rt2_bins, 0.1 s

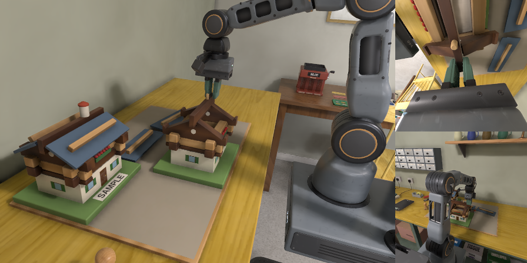R 446 -38 1040, 1 0 -100, 100 1 1, 11. Base. Camera 254 710 1289, 26 -86 -44, -95 -32 6

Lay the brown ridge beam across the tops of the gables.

0 128 128 126 128 128 128 255 128 128 128
